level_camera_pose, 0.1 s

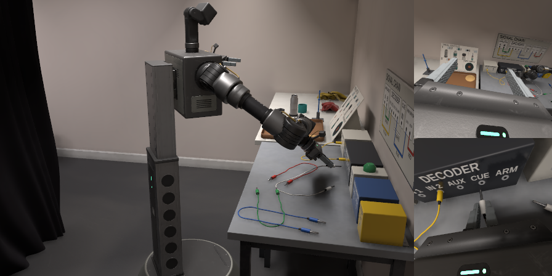R 554 671 1707, 74 66 -16, -21 0 -98, 13. L 166 279 2342, 95 7 -30, -30 7 -95, 110. Base. Camera 1551, 0 30 95, 100 2 0
R638668677574566484479500402013 L542570836595507470470507405110 B500500500

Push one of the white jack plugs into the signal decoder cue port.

R640669676573566482476500403000 L541570835
